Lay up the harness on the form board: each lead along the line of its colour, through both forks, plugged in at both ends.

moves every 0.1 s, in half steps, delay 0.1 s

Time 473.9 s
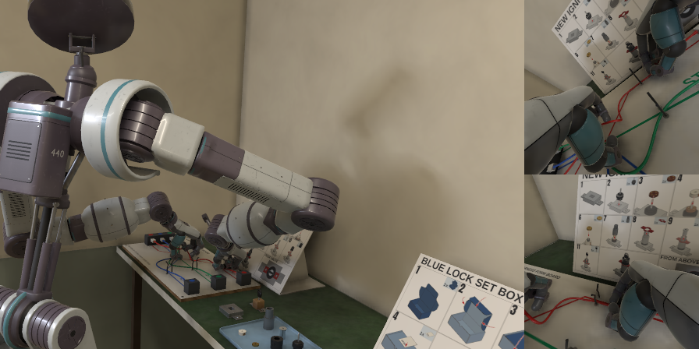C510 R478665706464585538581509557000t524548634i528565636m509556579e542575587 L440665728491598518423504437016t524467633i525416635m509446593e318632665

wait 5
L504496498500502500500t500499500
L506490499501504502500t500498499i500502499m500500499
L506490499501506502500t500499500i500501500m500500501
L506492498501506502500m499500500
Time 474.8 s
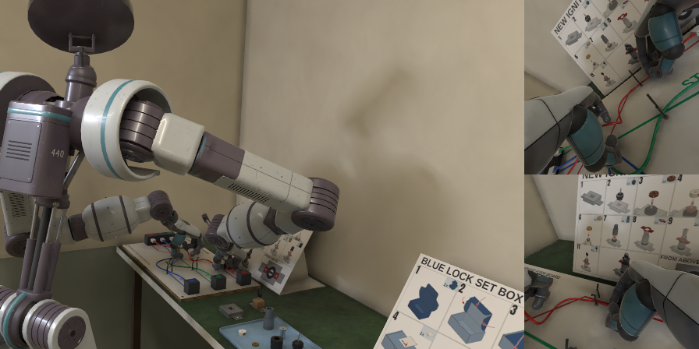C510 R478665707464585538581509557000t524548634i528565636m509556579e542575587 L441664728491598518421504439014t524466633i526417635m509446593e318631666

L504496498503506501500t500498499i500502499m500500499
L504496498503506501500t500495498i501505498m500501496
L503498497t500500501i500501500m500500501
L503496497501504502500t500501501m500500502
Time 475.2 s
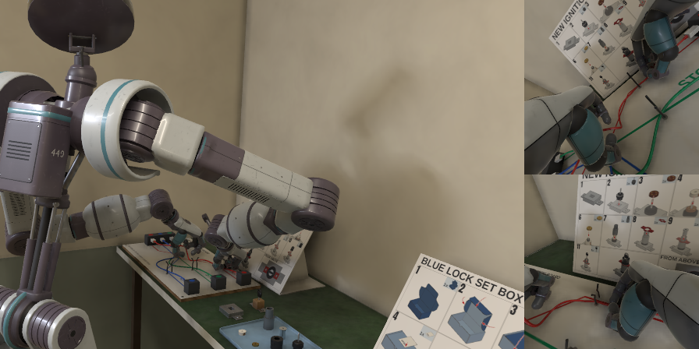C510 R478665706464585538581509557000t524548634i528565636m509556579e542575587 L441663728490597520419504442010t524464633i526420634m508446592e318631667

L504498498503506501500t500499500i500501500m500499500
L502498499503506501500t500501500i500500501m500500501
L501498497501506502500
L504498498501506502500t500501501m500500501
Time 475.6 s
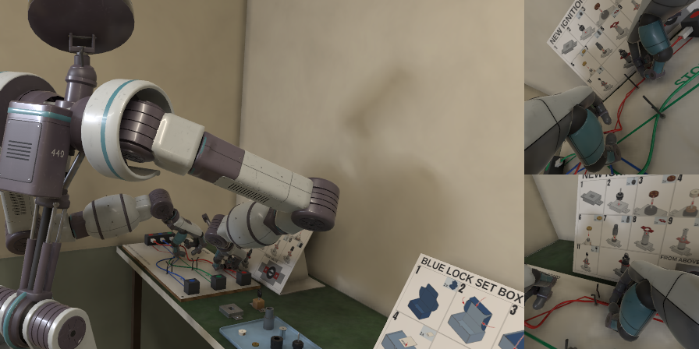C510 R478665706464585538581509557000t524548634i528565636m509556579e542575587 L442662727490597522416504446011t524465633i526419635m508446593e318630668

L504498498502506499500
L502498499502506499500
L501498497503506501500
L502498499503506501500
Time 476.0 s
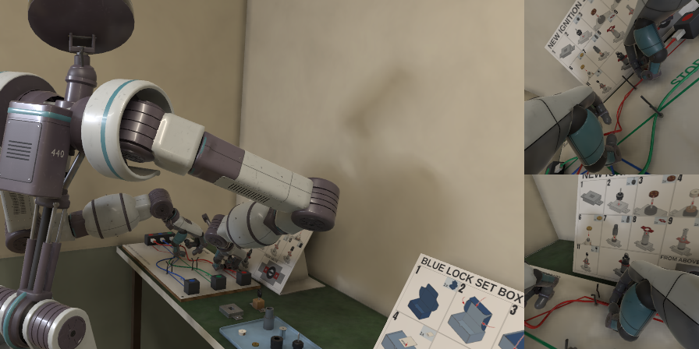C510 R478665706464585538581509557000t524548634i528565636m509556579e542575587 L442662727491597524414504450012t524465634i526419635m508446593e317629669

hold
hold
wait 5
L500500500503500501500
L499500498505500502500
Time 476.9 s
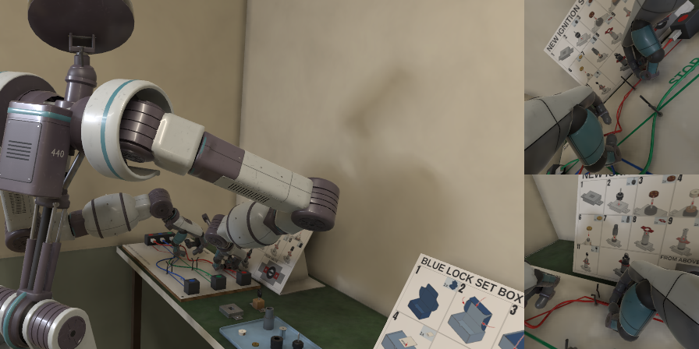C510 R478665706464585538581509557000t524548634i528565636m509556579e542575587 L443662727491596525413505451012t524465634i526419635m508446593e317629669

L497500499506500504500
L498498501506500504500
L498498501506500504500
L498498501506500504500
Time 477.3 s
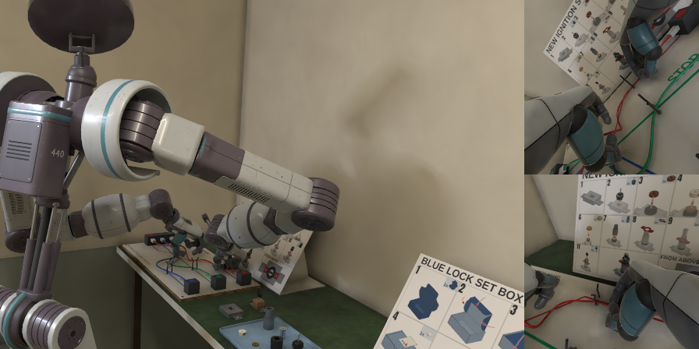C510 R478665706464585538581509557000t524548634i528565636m509556579e542575587 L442661727489595529413505451012t524465634i526419635m508446593e317629669

L497498499506500504500
L497498499508500503500
hold
L500500500505500502500
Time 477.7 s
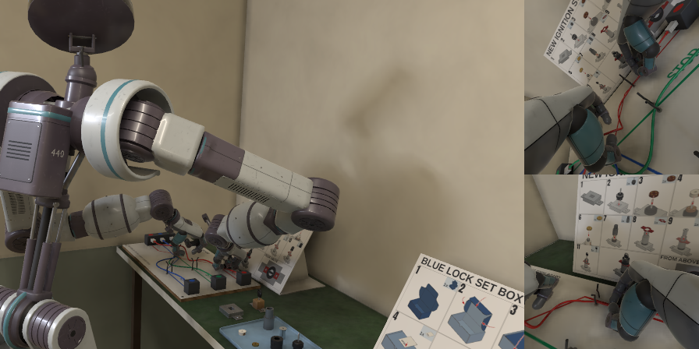C510 R478665706464585538581509557000t524548634i528565636m509556579e542575587 L441661727486593534413505451012t524465634i526419635m508446593e317629668

L498500501506500504500
L497500499506500504500
L498498501508500503500
L498500501508500503500
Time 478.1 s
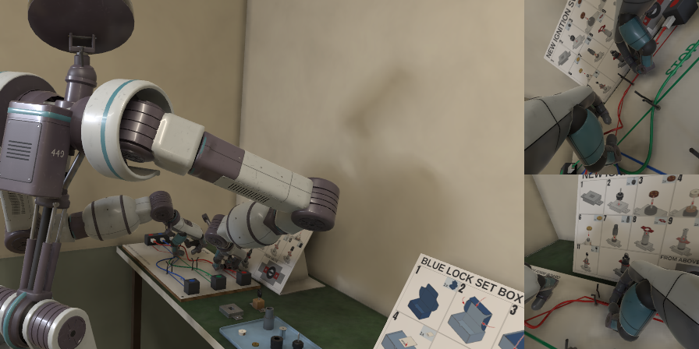C510 R478665706464585538581509557000t524548634i528565636m509556579e542575587 L441661727484591538413505452012t524465634i526419635m508446593e317630668

L497500499506500504500
L499500498505500502500
Le500498504
L500500500501500502500
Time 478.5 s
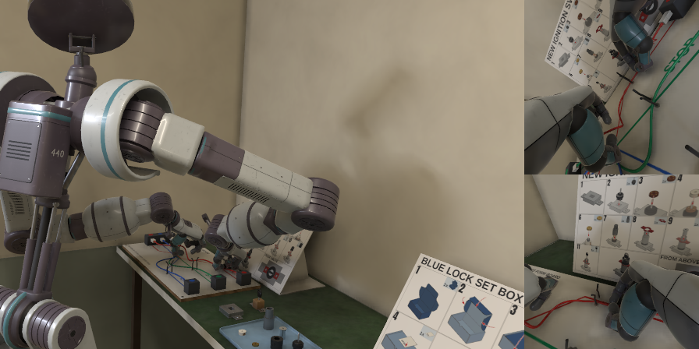C510 R478665706464585538581509557000t524548634i528565636m509556579e542575587 L441661727483589542413506452012t524465634i526419635m508446593e317630668

hold
hold
Lt500498500i500502500
Lt500495500i501505500
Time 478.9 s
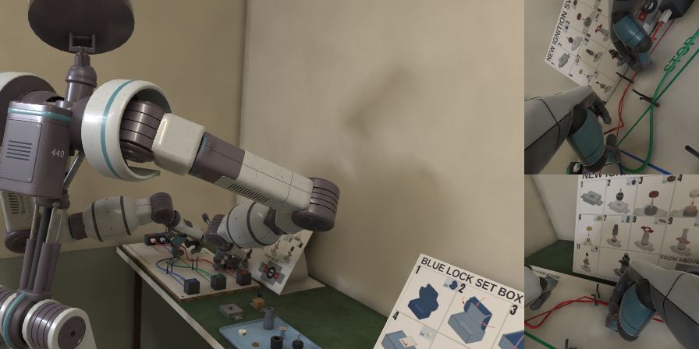C510 R478665706464585538581509557000t524548634i528565636m509556579e542575587 L441660728482589542412505452010t524464634i526420635m508446593e317629669

hold
Li501505500
Lt500498500i500505500
Lt500498500i500505500
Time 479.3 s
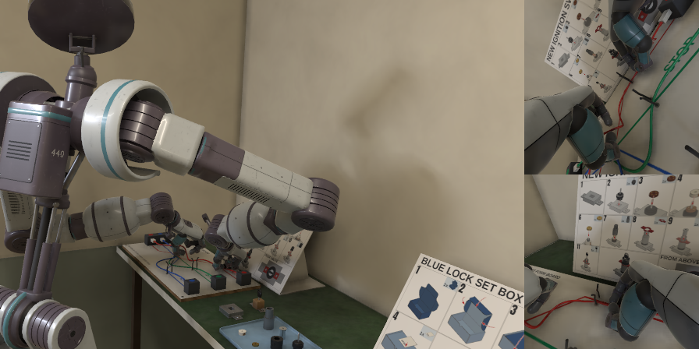C510 R478665706464585538581509557000t524548634i528565636m509556579e542575587 L441660728482589542413505452002t524459634i527427636m508446593e317629669

Lt499497500i500505500
Lt500496500i501505500
Lt500496500i501505500
Lt500495500i500505500
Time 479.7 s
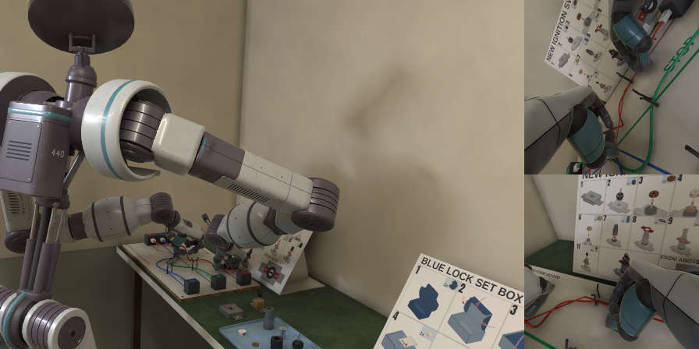C510 R478665706464585538581509557000t524548634i528565636m509556579e542575587 L441660728482589542413505452000t524455634i528433636m509446593e317629669

Lt500495499i500505499
Lt500495499i501505498
Lt500498499i500502499
Lt500496498i501504498m500500499
Lt500494496i501506496m500501496
Lt501492496i502508496
Lm500500496
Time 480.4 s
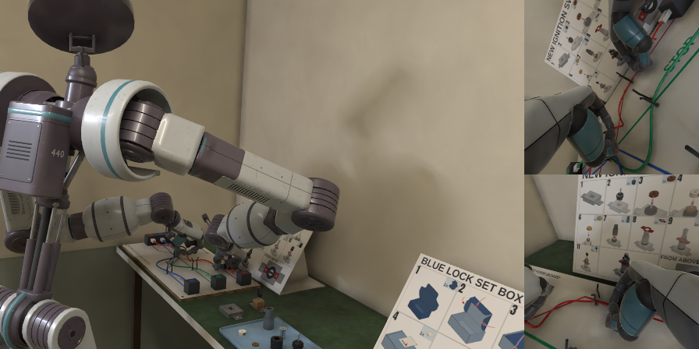C510 R478665706464585538581509557000t524548634i528565636m509556579e542575587 L441660728482589542413505452000t525453634i528435635m509446590e317629669

Li501506497m500500496
Lm500500496
Lm500500496
Li501506497m500500496
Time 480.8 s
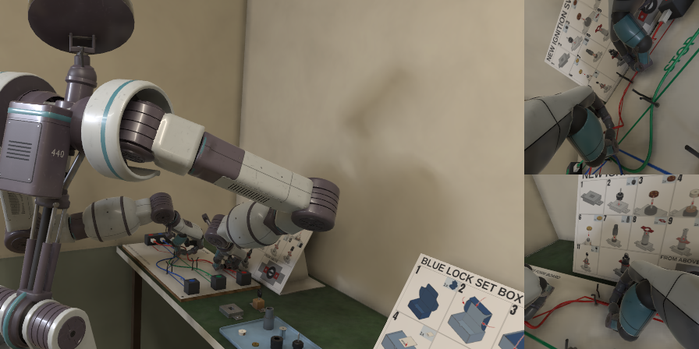C510 R478665706464585538581509557000t524548634i528565636m509556579e542575587 L441660728482589542413505452000t525453634i528436635m509446585e317629669

Lm500500496
Lm500500496
Lm500499497
L500502500497498499500
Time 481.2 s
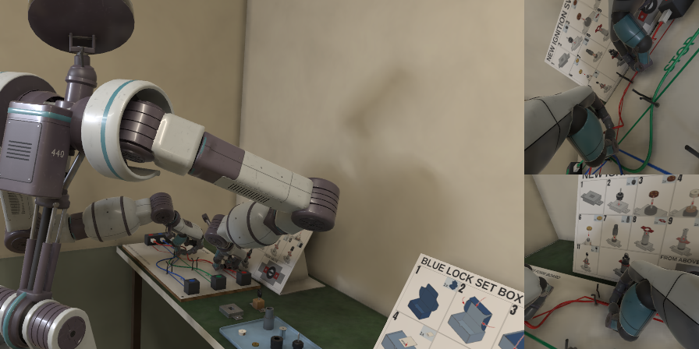C510 R478665706464585538581509557000t524548634i528565636m509556579e542575587 L441660728482589542413505452000t525453634i528436635m509446580e317629669

L500502500497496499500m500498499
L500504500497494499500
L501504502497494499500
L503502501496494500500
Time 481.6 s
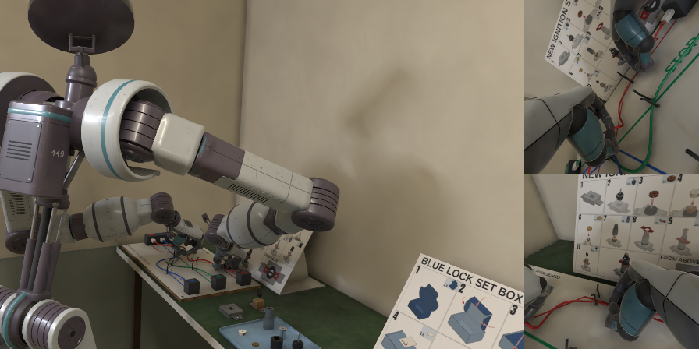C510 R478665706464585538581509557000t524548634i528565636m509556579e542575587 L440661728481590539414505448000t525453634i528436635m509444579e318630668

L502502499496494500500
L500502500497496499500
L500504500497496499500
L501502502497494499500
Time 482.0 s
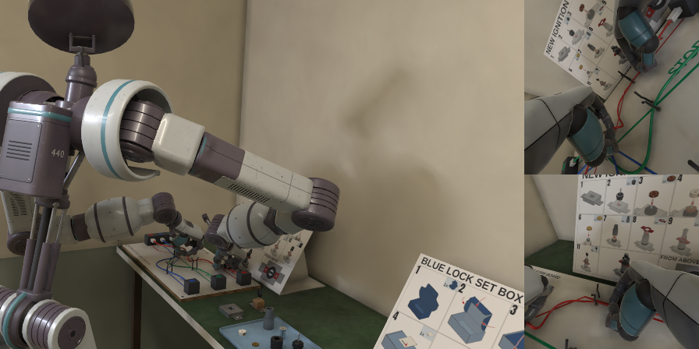C510 R478665706464585538581509557000t524548634i528565636m509556579e542575587 L441662727480591536416504445000t525453634i528436635m509444579e320631667

L501502502497494499500
L501502502497496499500
L500502500496496500500
L500504500496494500500
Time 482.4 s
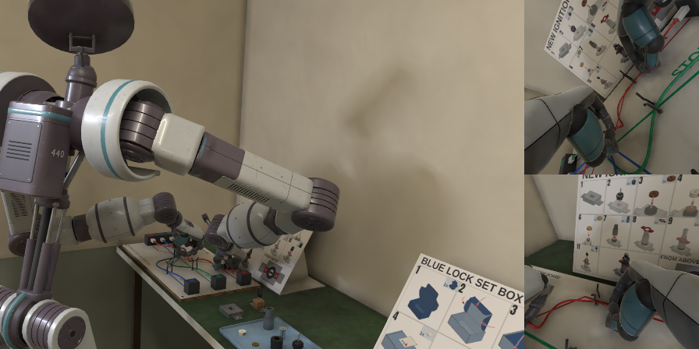C510 R478665706464585538581509557000t524548634i528565636m509556579e542575587 L441662727480592533419503442000t525453634i528436635m509444579e321632667

L503504501497494499500
L502504499497494499500
L500502500497496499500
L501502502497496499500
